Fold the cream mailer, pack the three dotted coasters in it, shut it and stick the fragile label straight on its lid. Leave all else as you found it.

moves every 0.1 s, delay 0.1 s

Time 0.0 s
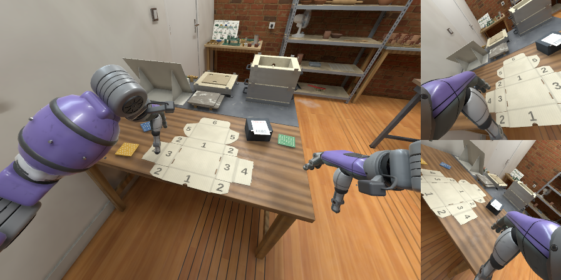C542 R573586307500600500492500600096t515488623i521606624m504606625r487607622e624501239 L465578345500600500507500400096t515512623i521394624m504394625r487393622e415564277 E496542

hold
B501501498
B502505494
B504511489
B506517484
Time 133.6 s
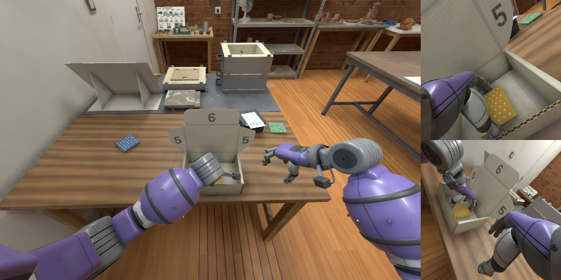C545 R558609326495600507443492582067t515506624i524588626m506588625r490540566e594587238 L505635338500600500500500400086t516503624i524402625m507402625r490457556e444597271 E514545

Li500497500r500503507
Lr500501505
Lm500501500r500501504
L500499500
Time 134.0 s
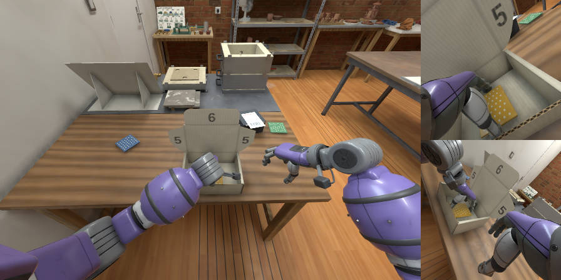C545 R558609326495600507443492582067t515506624i524588626m506588625r490540566e594587238 L505635338500600500500500400096t516509624i524397625m507396625r490460563e444597271 E514545

L500489500r500500502
L500466500
L497448500
L489444499501499500500
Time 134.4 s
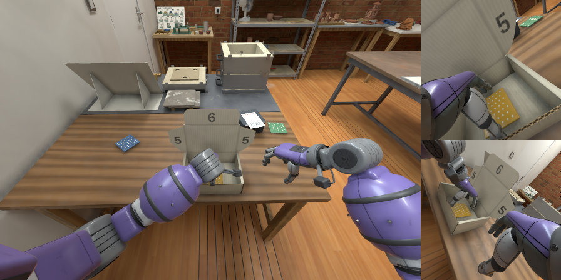C545 R558609326495600507443492582067t515506624i524588626m506588625r490540566e594587238 L505625338500600500500500400096t516509624i524397625m507397625r490460566e444595274 E514545

L476453497502498501500e486491511
L458473495502496501500e468494498
L444491494503495501500e455496483
L437498493504495500500e448494474
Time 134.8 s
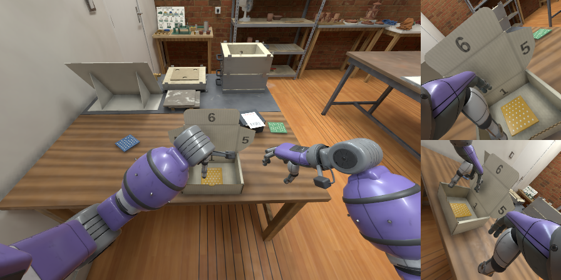C545 R558609326495600507443492582067t515506624i524588626m506588625r490540566e594587238 L492609337499600503504503400096t516509624i524397625m507397625r490460566e432593273 E514545

L437500493504495500500e446490470
L438501493504494501500e448486468
L438500495504494501500
L438500499504492500500
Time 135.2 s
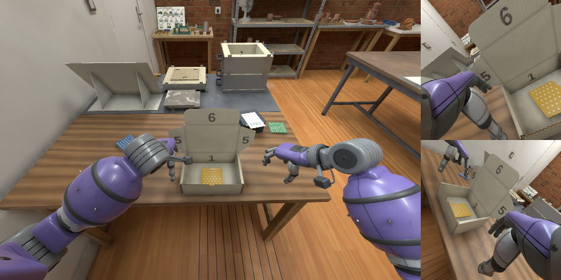C545 R558609326495600507443492582067t515506624i524588626m506588625r490540566e594587238 L465609334499600510512510401096t516509624i524397625m507397625r490460566e410587259 E514545

L442501510502490500500
L449502527500486500500
L455502540498483499500e502495518
L458502546497481499500e509497528
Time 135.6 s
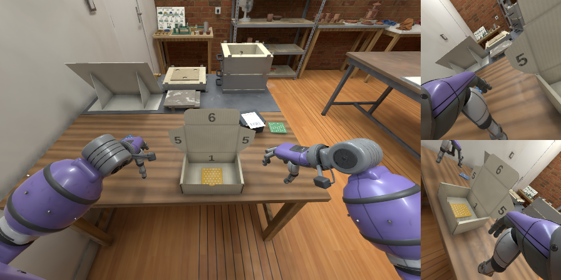C545 R558609326495600507443492582067t515506624i524588626m506588625r490540566e594587238 L441609342498599511529511405096t516509624i524397625m507397625r490460566e403582258 E514545

L459502547497481499500
L460502548497481498500
L460502548497481499500
L461503547497482499500
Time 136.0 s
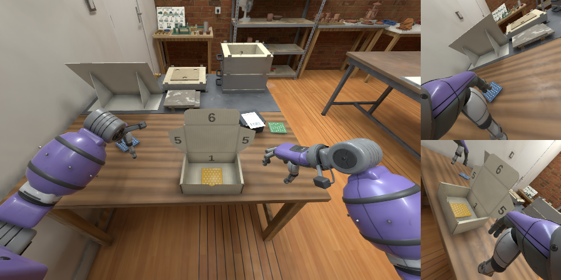C545 R558609326495600507443492582067t515506624i524588626m506588625r490540566e594587238 L423610362499600505555505417096t516509624i524397625m507397625r490460566e410580273 E514545

L462505547498482499500
L464509544498483499500
L472518535498486500500
L484532521499492500500
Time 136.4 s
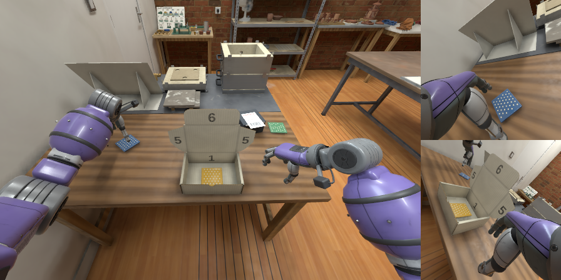C545 R558609326495600507443492582067t515506624i524588626m506588625r490540566e594587238 L407613381501600500575500433096t516509624i524397625m507397625r490460566e421572290 E514545

L496538508500497501500
L500524502
hold
hold
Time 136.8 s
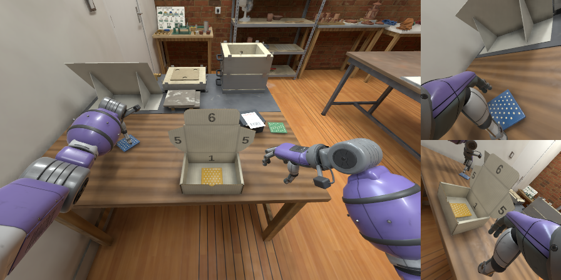C545 R558609326495600507443492582067t515506624i524588626m506588625r490540566e594587238 L404625384500600499578499437096t516509624i524397625m507397625r490460566e425572293 E514545

hold
hold
L503507504500501500500
L504515508
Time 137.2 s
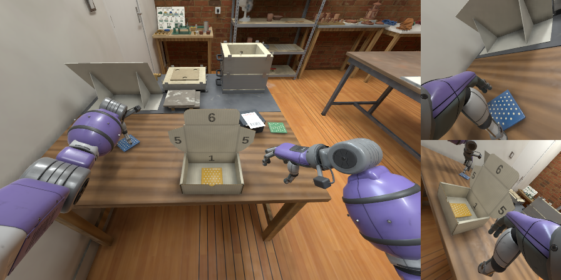C545 R558609326495600507443492582067t515506624i524588626m506588625r490540566e594587238 L404625384500600500578500437096t516509624i524397625m507397625r490460566e426572294 E514545

L503519507
L501520502
L500518500
L500511500
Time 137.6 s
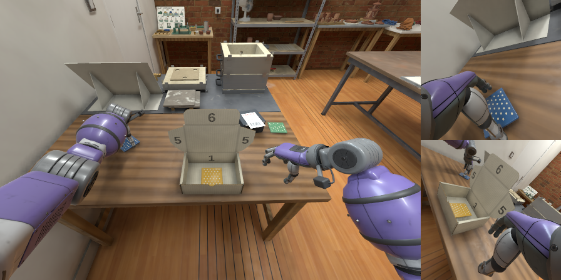C545 R558609326495600507443492582067t515506624i524588626m506588625r490540566e594587238 L405634386500600499577500437096t516509624i524397625m507397625r490460566e431570297 E514545

L500506500
hold
hold
hold
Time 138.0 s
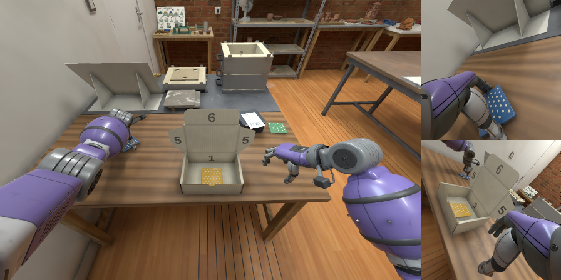C545 R558609326495600507443492582067t515506624i524588626m506588625r490540566e594587238 L405636386500600500577500436096t516509624i524397625m507397625r490460566e431570297 E514545

Lt499493500i500504500m500506500
Lt499488500i500510500m500511500
Lt500488500i500511500m500512500
Lt500498500i500499500m499500500
Lt500493502i499500501m500502500r500500499
